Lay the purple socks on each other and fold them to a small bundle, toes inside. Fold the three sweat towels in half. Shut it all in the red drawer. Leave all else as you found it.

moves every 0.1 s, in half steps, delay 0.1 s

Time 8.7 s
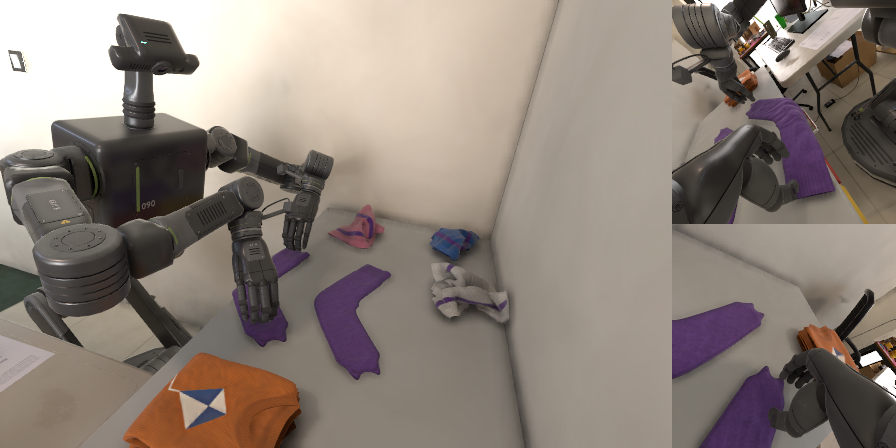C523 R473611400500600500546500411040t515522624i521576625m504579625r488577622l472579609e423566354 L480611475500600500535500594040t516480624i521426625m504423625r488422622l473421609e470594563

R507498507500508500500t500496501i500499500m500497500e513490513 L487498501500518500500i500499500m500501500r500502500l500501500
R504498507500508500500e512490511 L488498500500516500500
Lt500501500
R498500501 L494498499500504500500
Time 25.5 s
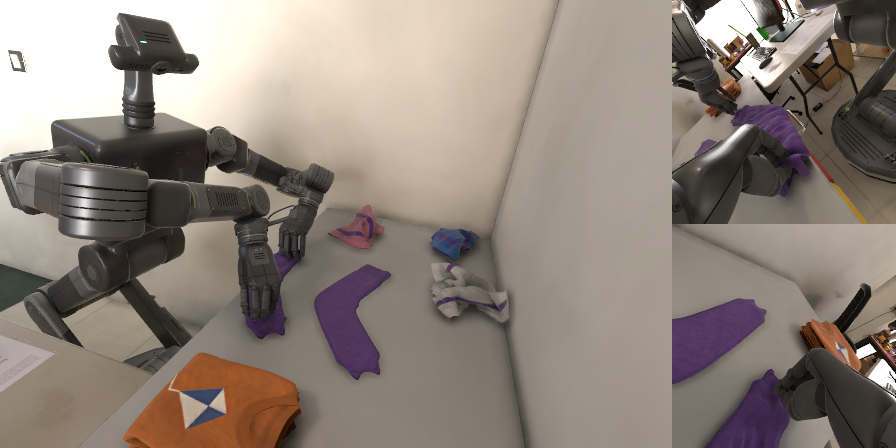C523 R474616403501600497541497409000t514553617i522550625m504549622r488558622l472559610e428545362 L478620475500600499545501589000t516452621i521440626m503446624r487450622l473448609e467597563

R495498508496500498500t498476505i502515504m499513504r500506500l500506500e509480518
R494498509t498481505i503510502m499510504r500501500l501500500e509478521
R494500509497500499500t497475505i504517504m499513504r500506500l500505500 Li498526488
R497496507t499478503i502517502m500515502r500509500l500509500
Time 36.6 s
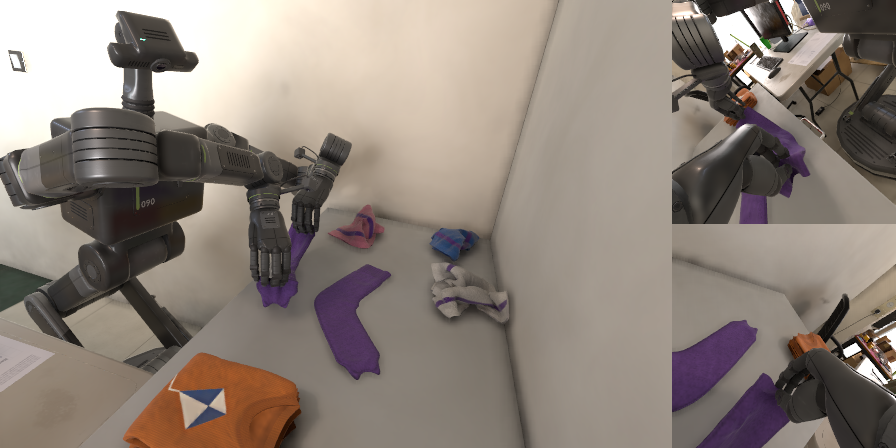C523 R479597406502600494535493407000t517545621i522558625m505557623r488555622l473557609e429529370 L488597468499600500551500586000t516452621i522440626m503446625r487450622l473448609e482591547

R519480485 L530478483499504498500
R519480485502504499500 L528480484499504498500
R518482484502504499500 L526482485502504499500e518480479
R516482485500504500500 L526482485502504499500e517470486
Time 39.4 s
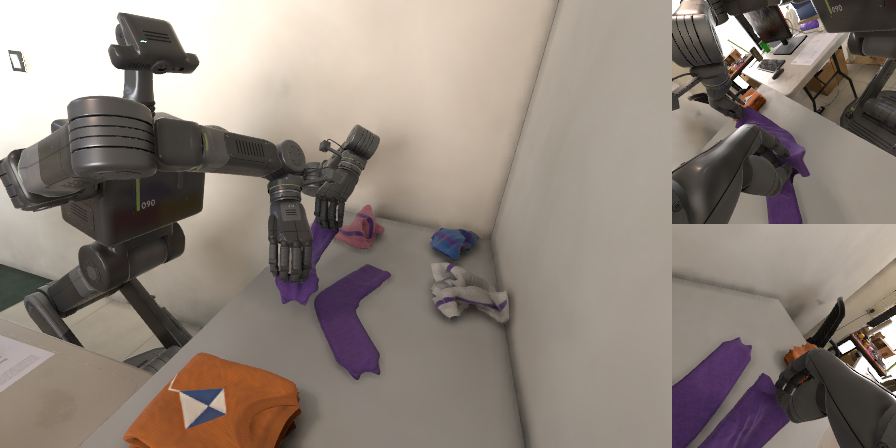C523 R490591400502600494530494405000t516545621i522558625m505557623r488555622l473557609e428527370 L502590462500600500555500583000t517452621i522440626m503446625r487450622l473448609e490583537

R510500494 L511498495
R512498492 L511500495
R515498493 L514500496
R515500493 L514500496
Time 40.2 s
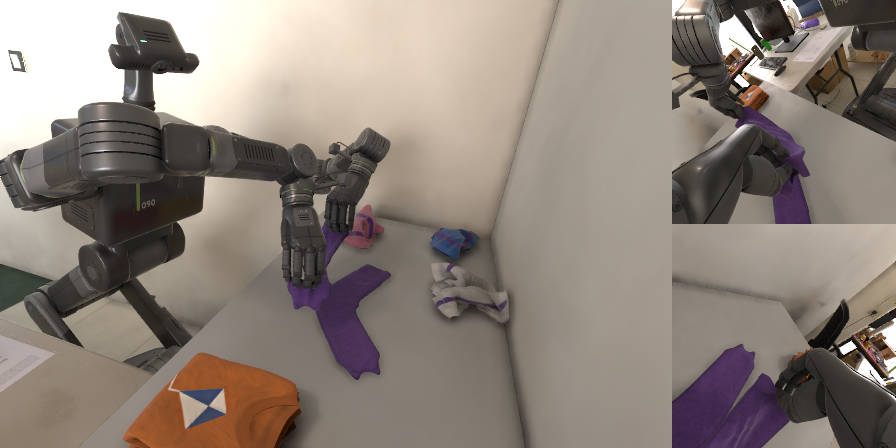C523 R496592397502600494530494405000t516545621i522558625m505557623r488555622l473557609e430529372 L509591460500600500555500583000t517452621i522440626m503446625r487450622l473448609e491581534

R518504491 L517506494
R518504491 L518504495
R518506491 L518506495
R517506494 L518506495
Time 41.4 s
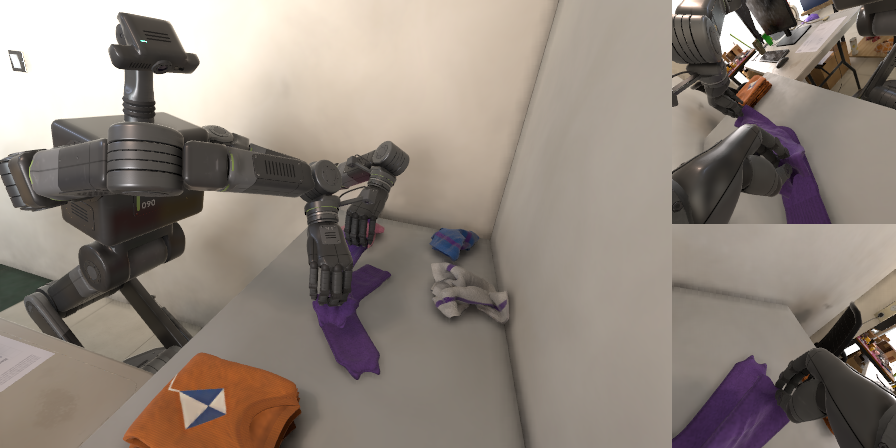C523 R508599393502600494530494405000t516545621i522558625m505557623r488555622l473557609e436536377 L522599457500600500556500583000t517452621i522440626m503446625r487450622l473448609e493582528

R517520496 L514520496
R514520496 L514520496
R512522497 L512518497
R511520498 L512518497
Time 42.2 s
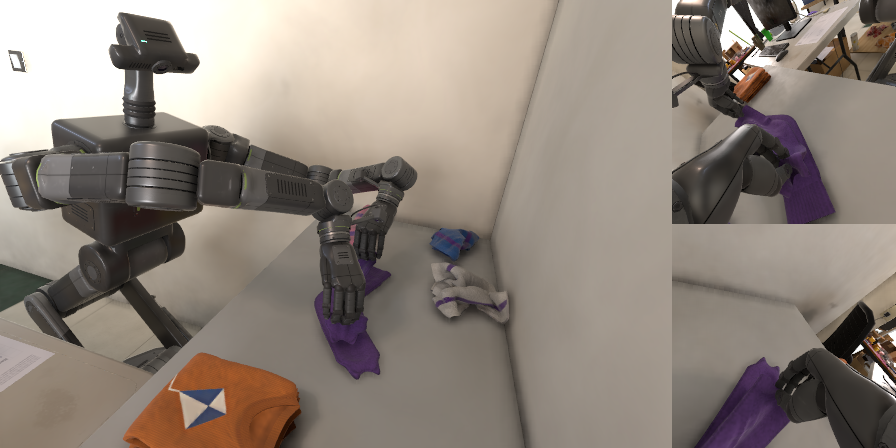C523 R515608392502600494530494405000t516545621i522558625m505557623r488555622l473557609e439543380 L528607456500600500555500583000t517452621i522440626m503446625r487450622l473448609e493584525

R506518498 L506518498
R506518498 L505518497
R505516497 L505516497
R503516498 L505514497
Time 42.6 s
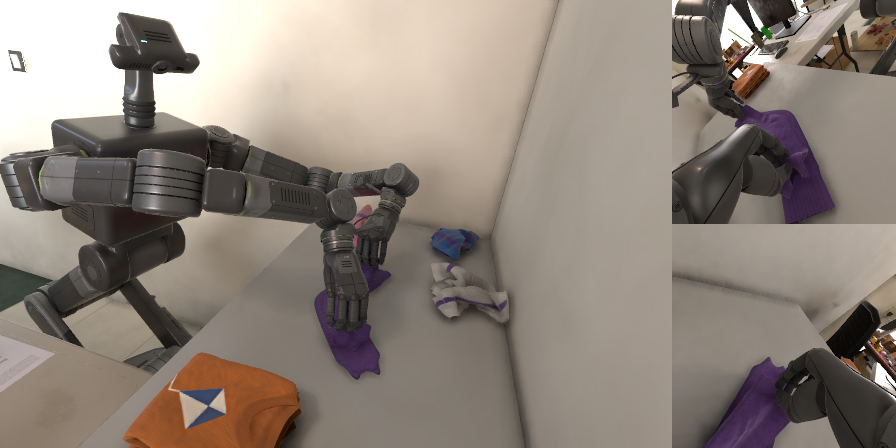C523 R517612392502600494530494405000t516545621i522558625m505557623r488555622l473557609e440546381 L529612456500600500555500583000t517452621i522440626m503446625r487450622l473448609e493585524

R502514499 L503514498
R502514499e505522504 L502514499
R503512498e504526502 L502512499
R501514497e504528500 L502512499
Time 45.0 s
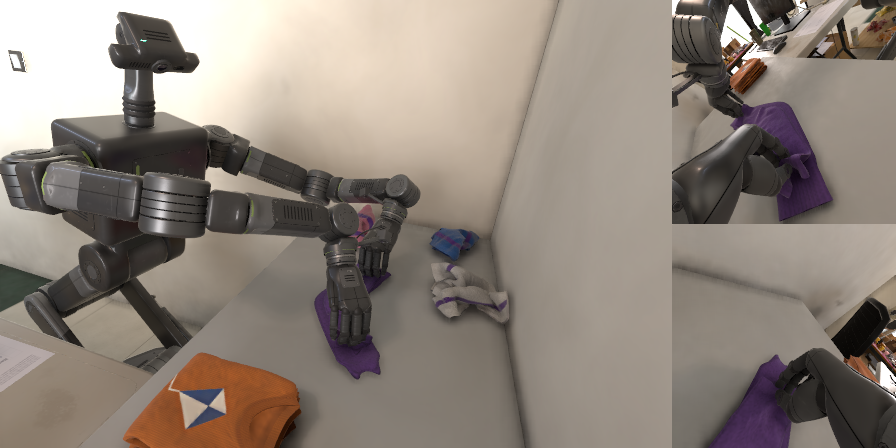C523 R518618391502600494530494405000t516545621i522558625m505557623r488555622l473557609e441553381 L531618455500600500555500583000t517452621i522440626m503446625r487450622l473448609e492587523

R494502502 L493500500
R493502500 L493500500
R493502500 L494502502
L496502500
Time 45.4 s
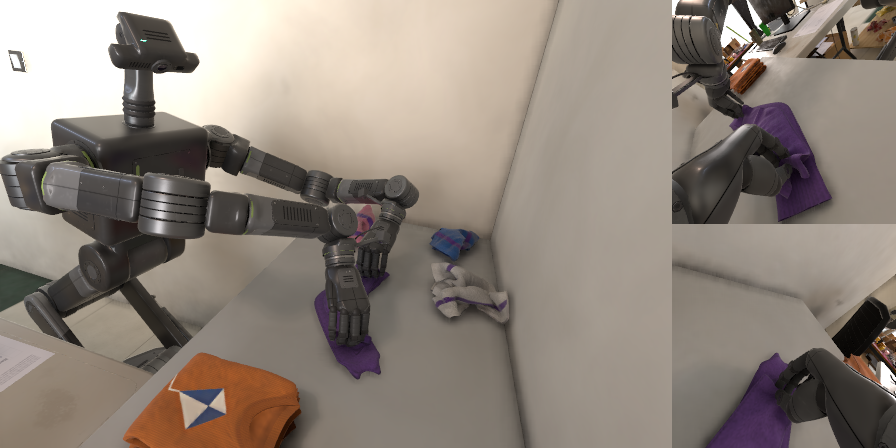C523 R517619392502600494530494405000t516545621i522558625m505557623r488555622l473557609e441553381 L530619455500600500555500583000t517452621i522440626m503446625r487450622l473448609e492588524

R494500499 L496500500t504470482i497526489
Lt503478489i498521492m502508497r500499500l500499500
Rt501510496 L496498500t500497499i498510497m501501499r500494500l499495500
R496498498t501509496i499491497 L498498501t498511503i498502499m501496500r500492500l499492500
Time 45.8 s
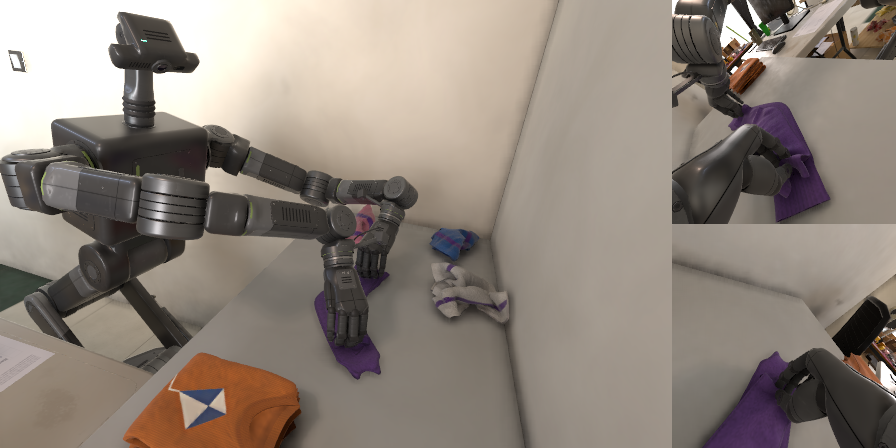C523 R517619392502600494530494405000t516545621i522558625m505557623r488555622l473557609e441553381 L530619456500600500555500583000t518452621i524441626m504446625r487449622l473447609e491588524

R497498495t500509497i499492498m500498500 L499498503t497512503m500497500l500494500
R498498494t500504498i499494498m499500500r500501500l500501500 L500498504t498517503i498498499m500493500r500493500l500493500
R500498493t499494502i499500500m499503501r500505500l499505500 L500498504t499510501i499499499m500497500r500497500l500497500
R500498493t499486503i499505500m500506501r500508500l500507500 L502498506t500508500i500494500m500494500r500494500l500493500
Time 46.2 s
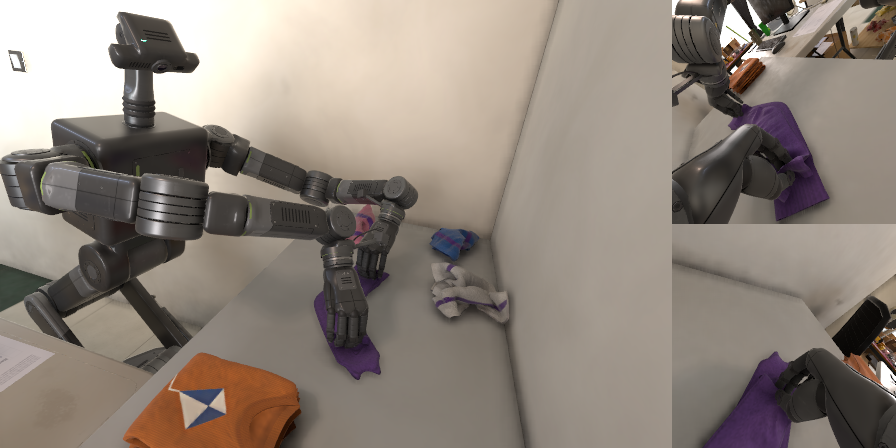C523 R517619391502600494530494405000t516544621i521558625m504557624r488556622l473557609e441553380 L530619456500600500555500583011t515466625i521441625m504440625r487440622l472439609e491588524

R499498491i500504500m500504501r500506500l500506500 L502496506t500501500i500498500m500499500r500498500l500497500
R499498491t499484502i500508501m500507501r500508500l500508500 L503496508t500504500i500493500m500494500r500493500l500493500
R499498491t499490501i500502500m500502500r500502500l500503500 L503496508t500501500i500497500m500497500r500497500l500497500
R501498490t500486500i500507500m500507500r500507500l500507500 L504498509t500506500i500493500m500492500r500493500l500493500
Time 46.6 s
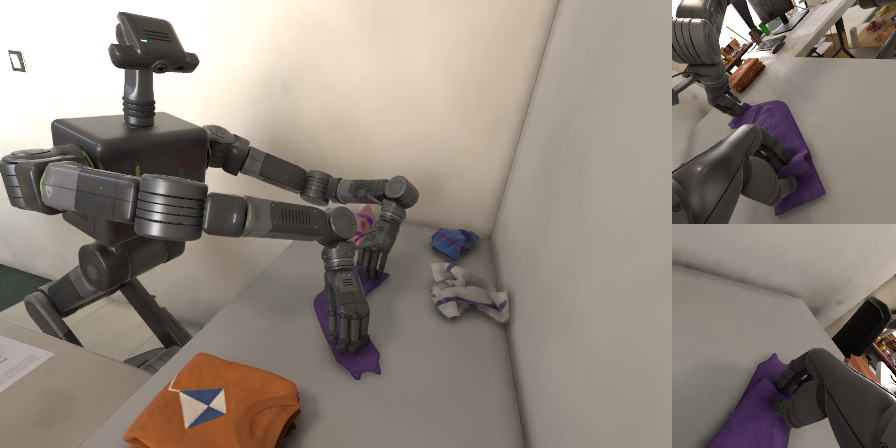C523 R517619389502600494530494405020t515529624i521564625m504564625r488564622l472566609e440553380 L531619458500600500555500583020t515471625i521436625m504436625r487435622l472433609e491587525

R501498490t500493500i500502500m500502500r500502500l500502500 L503498508t500502500i500498500m500498500r500498500l500498500
R501498490t500489499i500507500m500507500r500507500l500507500 L504498507t500507500i500494500m500494500r500494500l500494500
R500498493t500494499i500503500m500503500r500503500l500504500 L504496507t500502500i500499500m500499500r500498500l500499500
R500498493t500491499i500507500m500507500r500507500l500507500 L502496506t500507500i500493500m500494500r500493500l501493500
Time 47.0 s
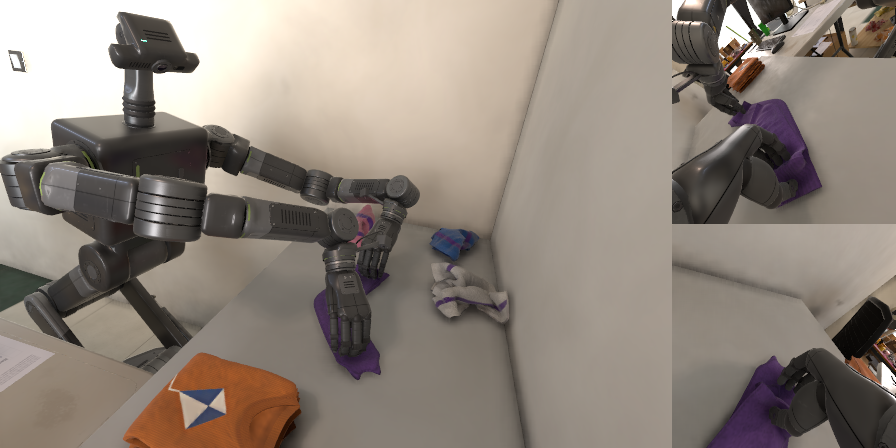C523 R518619388502600494530494405036t515518624i521569625m504569625r488570622l472572609e440553379 L532619460500600500555500583031t515476624i521430625m504430625r487430622l472428610e491587525

R498498494t500495500m500504500 L500496504t500502500i500498500m500499500r500498500l501498500
R498498494t500494500i500506500m500505500r500506500l500505500 L499498503t500507500i500493500m500493500r500494500l500493500
R498496497m500504500l500504500 L499496503t501502500i500499500m500498500r500499500l500499500
R498492497t501498500 L499492503t501505500i500495500m500495500r500495500l500495500
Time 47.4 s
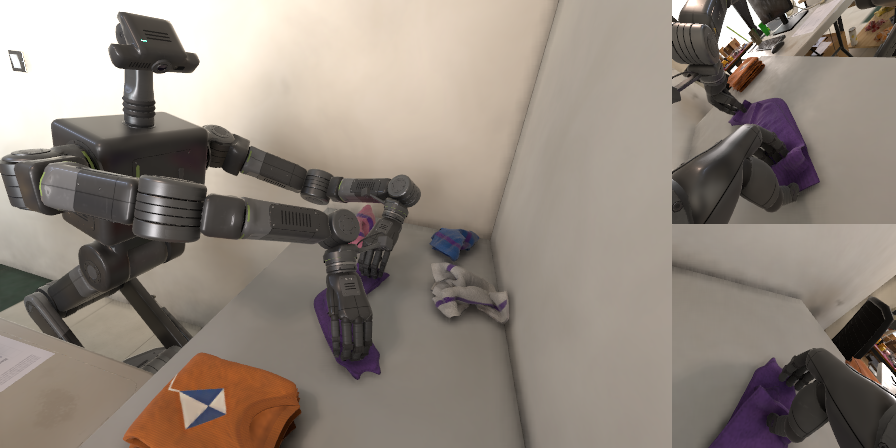C523 R518619387502600494530494405049t515512624i521576625m504575625r488576622l472578610e440554379 L533619461500600500555500583041t514481625i521425625m504425625r487425622l472422610e492587525

R498488497t501500501i500502500m500502500r500502500 L498486501
R498482497t500503501i500501500 L498482501t500503500
R497480499t500504501i500501500m500501500l500501500 L497480499
R497478499t500504500 L498478501m500499500
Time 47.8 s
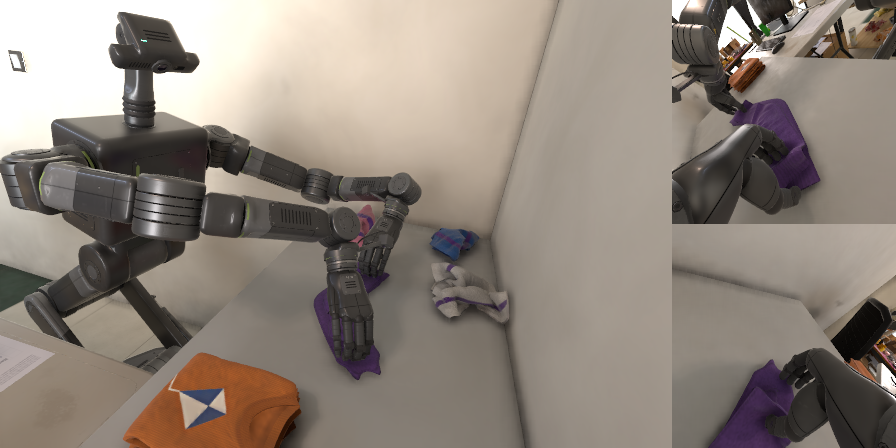C523 R518617386502600494530494405051t515512624i521578625m504578625r488578622l472580610e440552379 L533617461500600500555500583048t515485624i521422625m504422625r487421622l473419610e492586525

R497476499t500502500i500501500m500501500r500501500l500501500 L497476499
R499476498 L497476499
R497478499i500501500m500501500l500501500 L497478499t500501500i500499500
R497480499i500501500 L497480499
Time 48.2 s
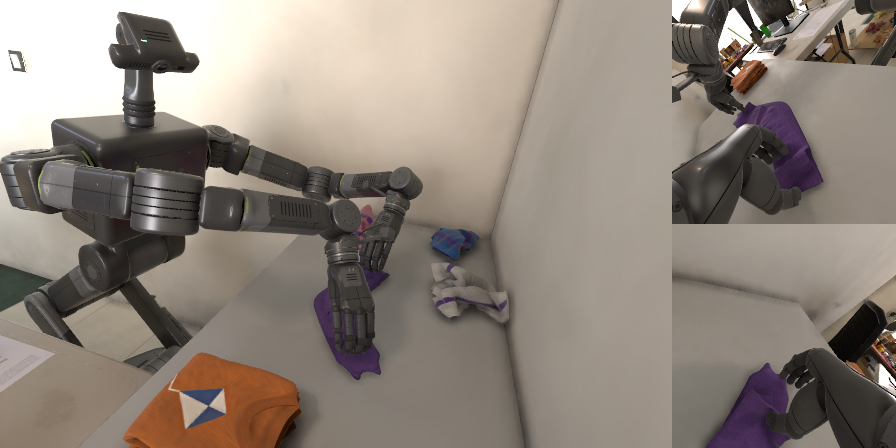C523 R519613386502600494530494405049t515514624i521578625m504579625r488579622l472581610e440550379 L533613461500600500555500583049t515485624i521421625m504421625r487421622l473419610e493584525

R497482499 L497482499
L497488499
hold
hold
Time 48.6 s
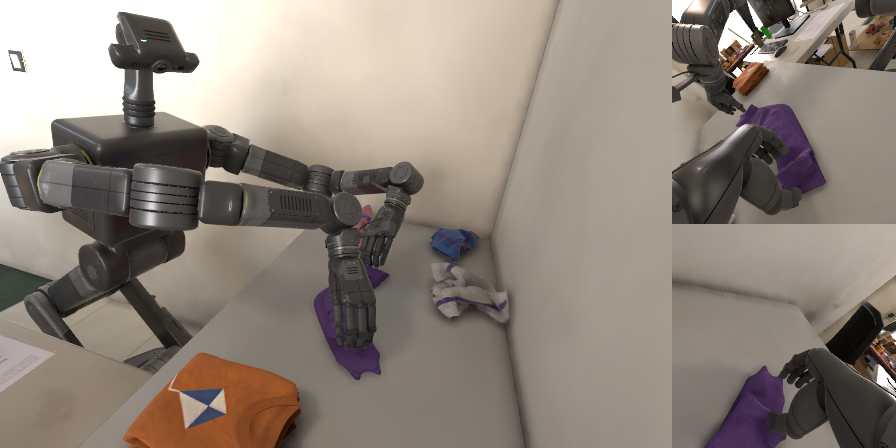C523 R519610386502600494530494405050t515514624i521579625m504579625r488579622l472581610e439549379 L533610461500600500555500583050t515486625i521421625m504421625r487421622l473419610e493583525

R492490495500498500500 L496494498
R487482491500496500500 L496492498500498500500m500499500r500499500l500499500
R484476489502494499500 L495488496500496500500
R482476490503494501500 L495488496500496500500
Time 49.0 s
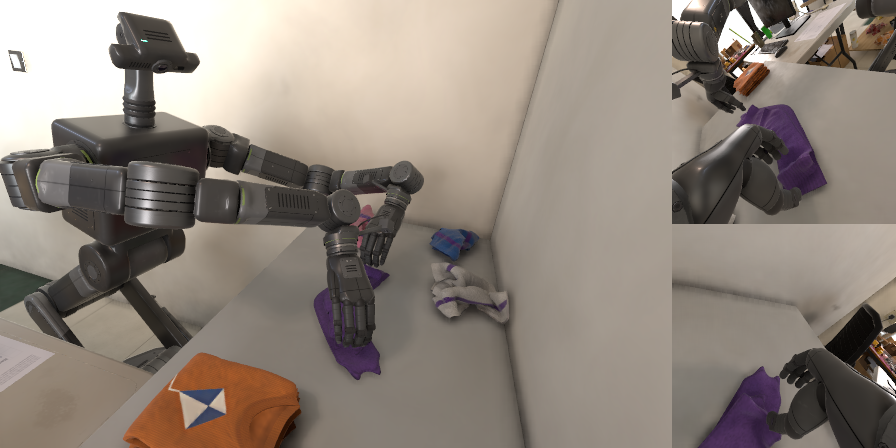C523 R517608385502600494532494406050t515514624i521579625m504579625r488579622l472581610e438547376 L533610461500600500554500584050t515486625i521421625m504420625r487420622l472418610e493583525

R481476489501494502500 L496488493500496500500
R480474487501494502500 L496488493500496500500t500501500i500499500r500499500
R480474487502492499500 L495488492499494498500e502494503
R479472485502492499500 L494488490499494498500l500499500
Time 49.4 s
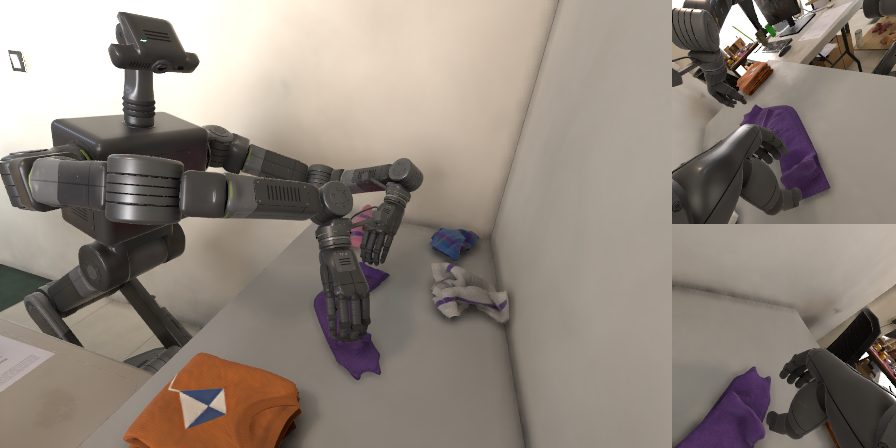C523 R514603383502600495537495407050t515514624i521579625m504579625r488579622l472581610e434543370 L533608459500600500552500586051t515486625i521420625m504420625r487419622l472418610e493583525

R477472486503492501500 L494488490500494500500
R474472486501492502500 L494486487498496501500t500501500i500499500m500499500
R473476484501490502500 L493486485498494501500
R471476485501490502500 L492488484500494500500r500499500l500499500
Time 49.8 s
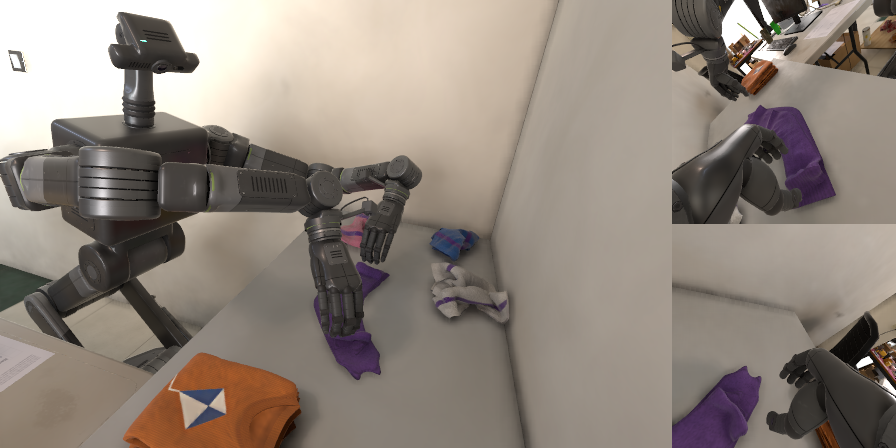C523 R509598380501600496542496409050t515514624i521579625m504579625r488579622l472581610e429540365 L532606457499600499549501587053t515487625i521419625m504419625r487419622l472417610e493582525

R469478484503488501500 L491488482500494500500
R469478484502486499500 L493490481500494500500t500501500i500499500m500499500
R465480482502486499500 L491490479500494500500
R460480483501484502500 L490492478500492500500t500501500m500499500r500499500l500499500
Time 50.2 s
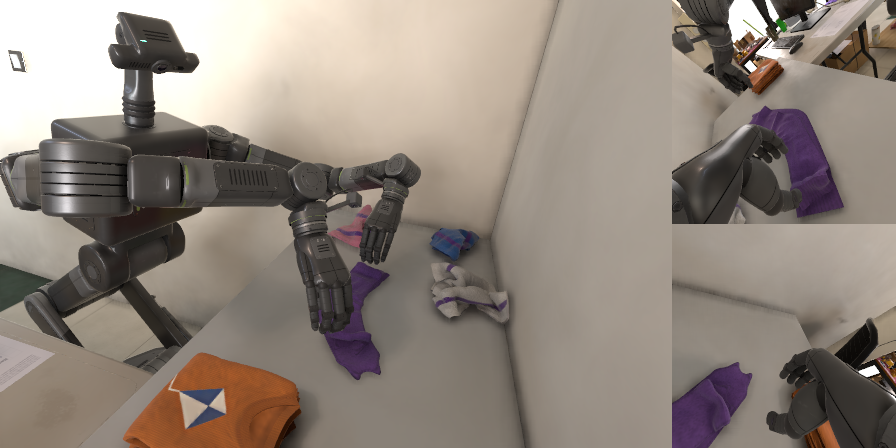C523 R503595377502600497550497414050t515514624i521579625m504579625r488579622l472581610e422537358 L531604454499600499545501589054t515488625i521419625m504419625r487418622l472416610e493582524

R457480480501484502500 L489494476498492501500
R454480480501482502500 L491496475498490501500t500502500i500499500m500499500r500498500
R451482479500482500500 L491498470497486499500
R451480479500482500500 L488498467497484499500i500498500m500498500r500498500l500499500
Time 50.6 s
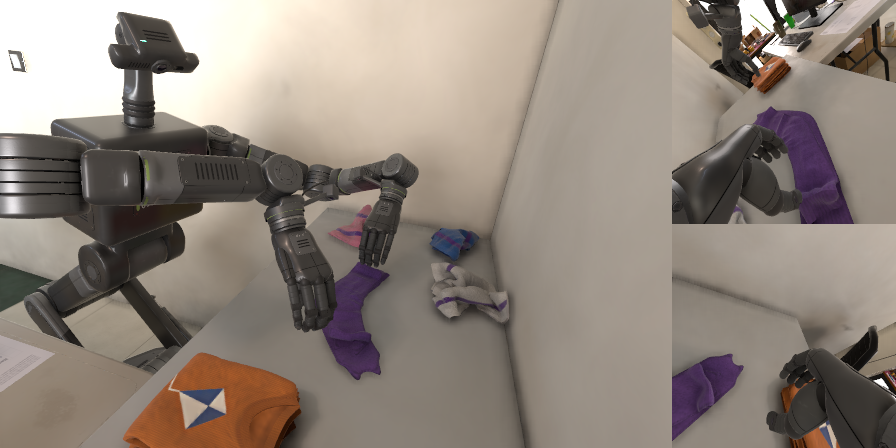C523 R495591373501600498560497420050t515514624i521579625m504579625r488579622l472581610e413535350 L529604448499600498538502592056t515489625i521418625m504418625r487417622l472415610e493583522

R449480480501482502500 L487498461497484499500
R447482480501482502500 L486496456497484499500t500502500i500498500m500498500r500498500l500498500
R447484480501482502500 L485498450500484500500
R448484481501482502500 L485498448500482500500i500498500m500498500
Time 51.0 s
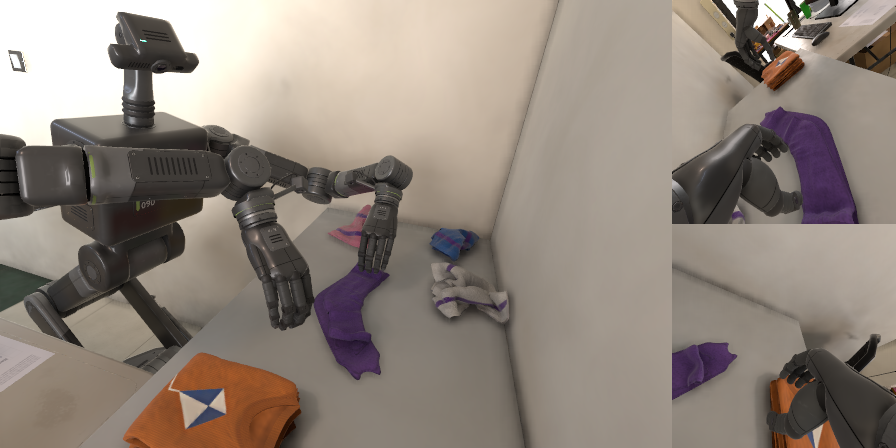C523 R485588369501600498570498428050t515514624i521579625m504579625r488579622l472581610e401534343 L527604440499600497527503596060t515491625i521416625m504416625r487415622l472413610e493585519

R450484482501482502500 L485498443497482499500i500499500l501499500
R453486483500484500500 L485496448497484499500
R467490490500488500500 L489498464
Ll500499499
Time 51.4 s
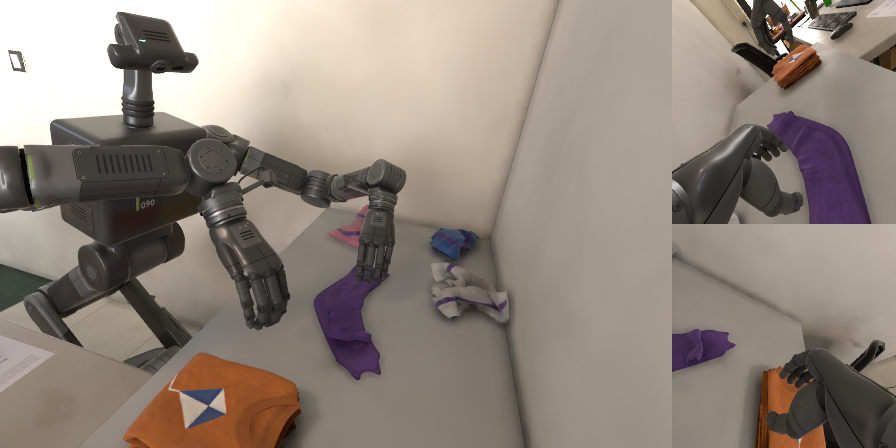C523 R476586366501600499577498436050t515514624i521579625m504579625r488579622l472581610e390535338 L525603430499600496518504598061t515491625i521415625m504415625r487415622l473412609e493585514

L500498500l499498499
hold
Ll499498499
L498496501500498500500
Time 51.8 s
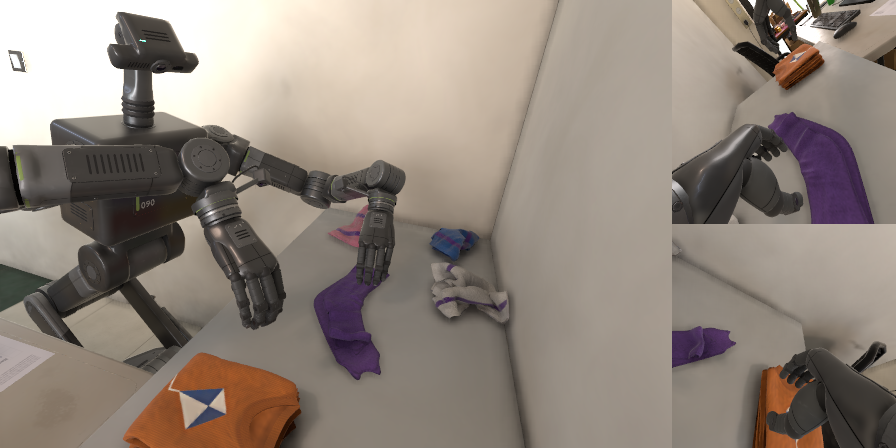C523 R476586366501600499578499437050t515514624i521579625m504579625r488579622l472581610e390535338 L525604429500600496517504598061t515491625i521415625m504415625r487415622l473413610e493585514

R496498500 L496498498t500501500i500499500m500499500r500499500l500498499
R482494495500494500500 L493498478500492500500l500498499
R467490490501486502500 L488498455497488499500t500502500i500498500r500498500l499495499e502496477
R459490488503482501500 L484496441497484499500l499495499
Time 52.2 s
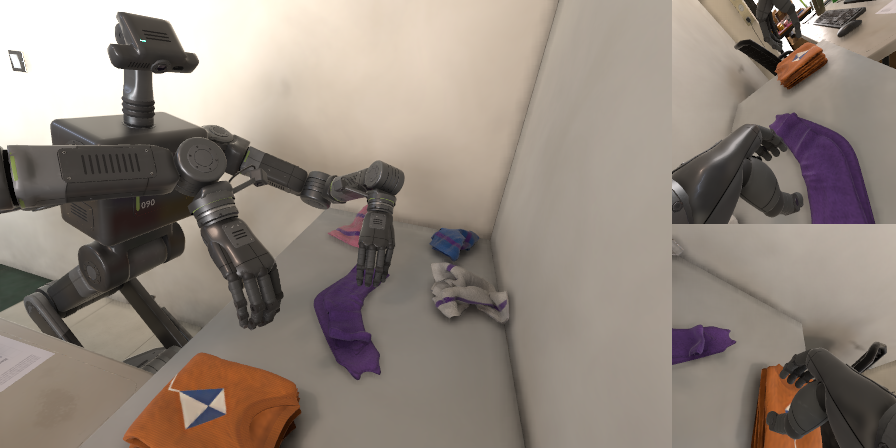C523 R473585365500600499580499440050t515514624i521579625m504579625r488579622l472581610e386536336 L524604425499600495513505599063t515492625i521414625m504414625r487414622l473415610e493585512

R460490490502482499500 L484498441497484499500t500502500m500498500r501498500
R467492493500482500500 L485498443498484501500i500499500
R473494496500482500500 L488498448498482501500t500502500i500498500r500498500l500498499
R479496497501484502500 L490498452497482499500r500499500
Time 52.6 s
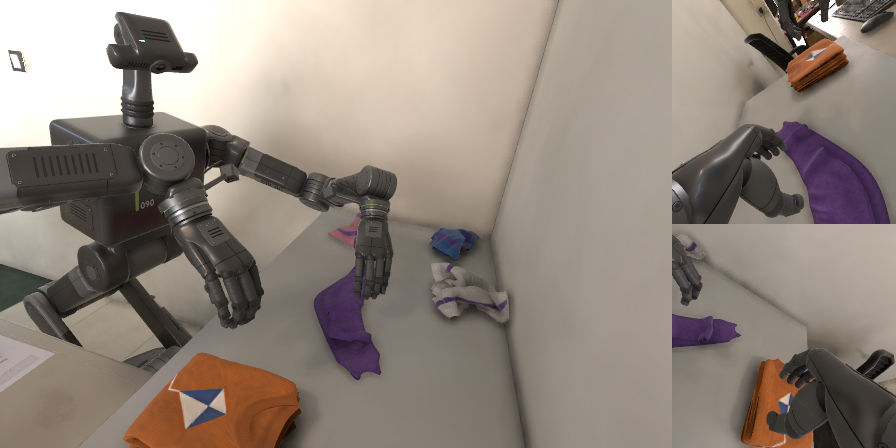C523 R466584363500600500587499451050t515514624i521579625m504579625r488579622l472581610e377539334 L521604413500600494501506600066t515494625i521412625m504412625r488412622l472410609e493585505

R481496500501488502500 L490498454497484499500m500499500r500499500
R485496503500492500500 L490498459497486499500l501500500
R485498503 L491498463499486498500l500499500
R487498501500496500500 L491500468499488498500
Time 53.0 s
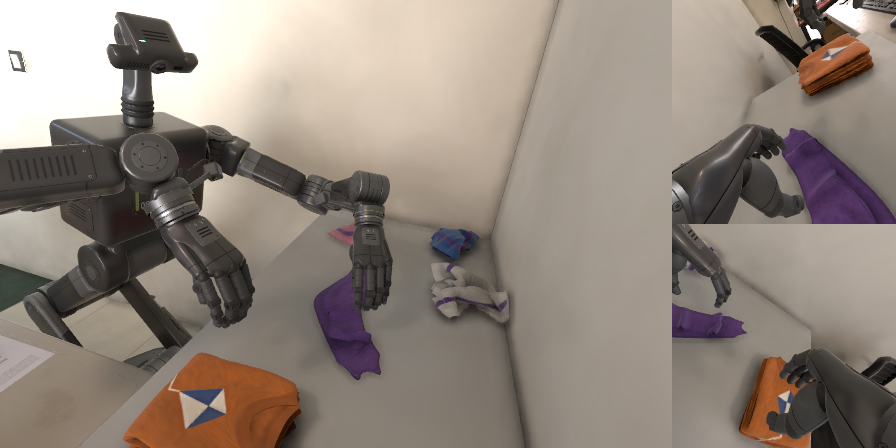C523 R463584363500600500590500456050t515514624i521579625m504579625r488579622l472581610e372540333 L520604405501600493490507599068t515495625i521411625m504411625r488411622l473409608e492585499

R488498503 L492504469500490500500
R489498502500496500500 L493508471500490500500l500501500
R491498501 L494510473500490500500
R492498503500496500500 L494510475500490500500
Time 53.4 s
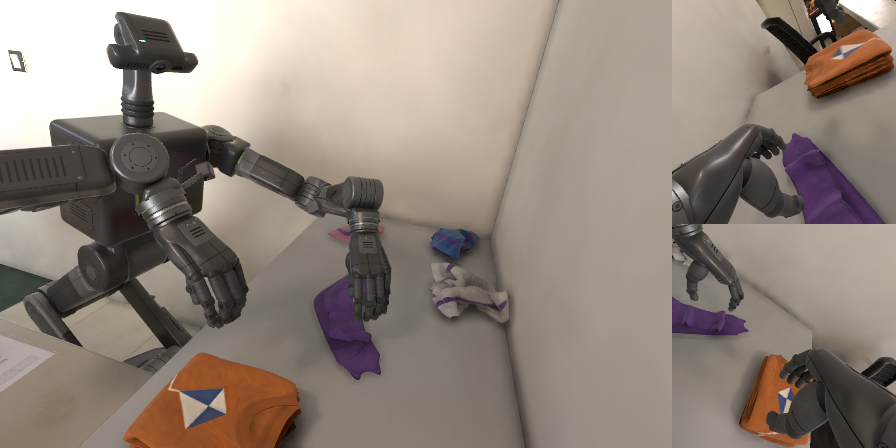C523 R461584362500600500591500458050t515514624i521579625m504579625r488579622l472581610e370541333 L518605398501600494483506598068t515495625i521411625m504411625r488411622l472409608e491585494

R493496504 L495510477498490501500
R493496504500496500500 L496512479499492498500l500501501
R492496503 L495514482499492498500
R494498502500498500500 L495514482500492500500
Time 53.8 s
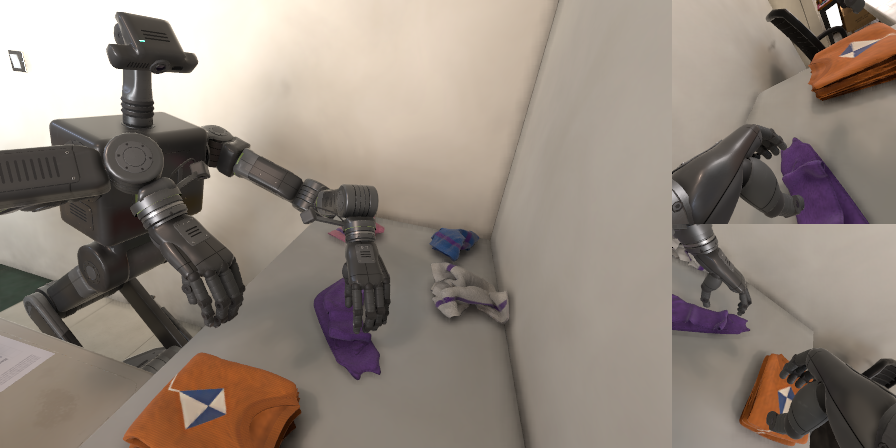C523 R460584363500600500592500461050t515514624i521579625m504579625r488579622l472581610e368541332 L518608393502600494477507597068t515495625i521411625m504411625r488411622l472410609e490586491

R495498503500498500500 L496512483500492500500l500499500
L496510483500494500500
R498498504498498501500 L497510488499494498500
R499498503498498501500 L497510488500494500500
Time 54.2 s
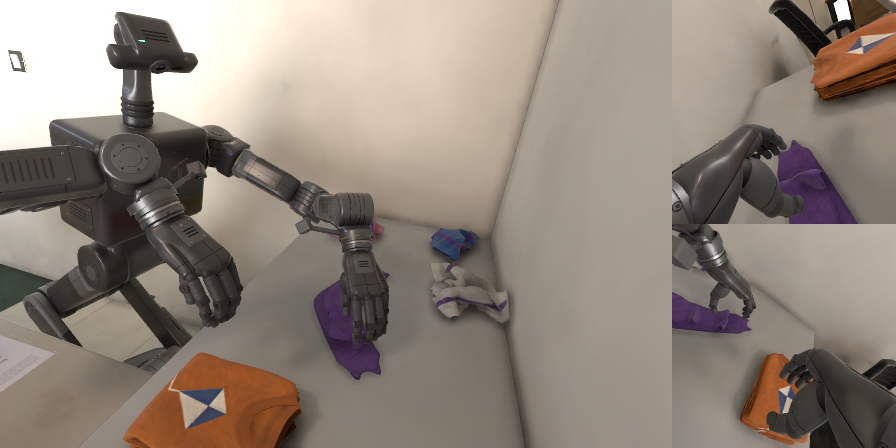C523 R459584363500600500592500462050t515514624i521579625m504579625r488579622l472581610e368542332 L517611390502600494473507596068t515495625i521411625m504411625r488411622l472409609e489587488

R499498503500498500500 L496508491500496500500
hold
L500498500497498499500
hold
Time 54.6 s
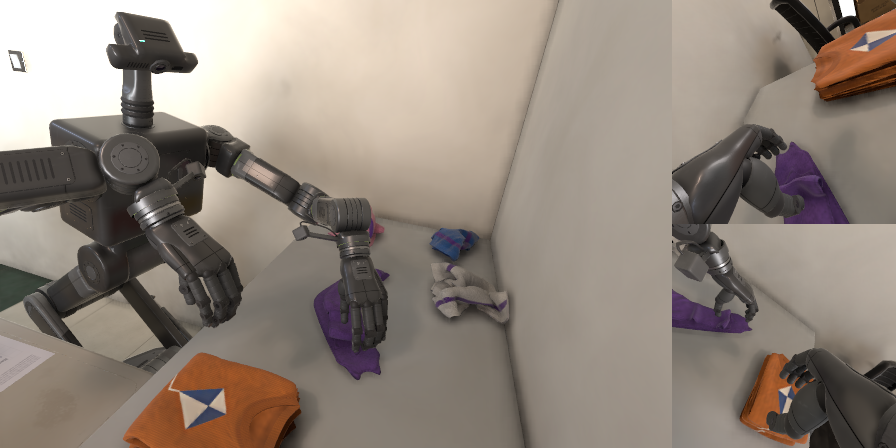C523 R459584363500600500593500463050t515514624i521579625m504579625r488579622l472581610e368542332 L517612388502600494471507595068t515495625i521411625m504411625r488411622l472409609e488587486

L499498503
hold
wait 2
R499496506 L499496506
hold
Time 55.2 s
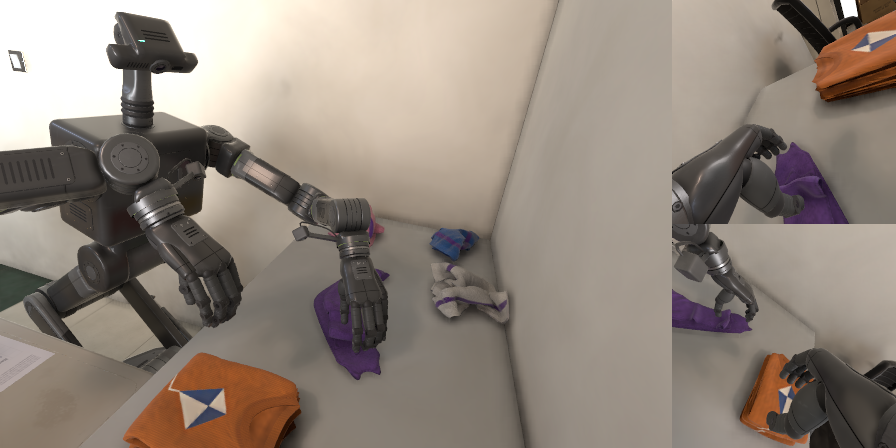C523 R459584363500600500593500462050t515514624i521579625m504579625r488579622l472581610e368542332 L517612388502600493470507595068t515495625i521411625m504411625r488411622l472409609e488587487

hold
L499498503
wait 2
L499500503
L499502503503500501500
